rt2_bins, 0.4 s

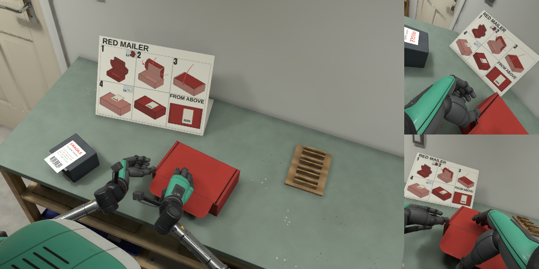R 551 38 85, 36 39 -85, 93 -13 34, 96, tips 15 -12 123, 21 106 124, 4 106 125, -13 107 122, -28 101 104. L 602 137 80, 73 -58 -37, -55 -81 19, 24, tips 15 -27 124, 21 -66 125, 4 -66 125, -12 -67 121, -28 -69 109. Base. Camera -111 -311 1280, 59 22 -78, 38 -93 3

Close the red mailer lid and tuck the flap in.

0 129 128 128 128 128 128 0 128 128 128 128 128 128 128 128 128 128 128 128 128 128 128 128 128 128 128 128 128 190 129 129 128 128 128 128 128 128 128 128 128 128 128 128 128 128 128 128
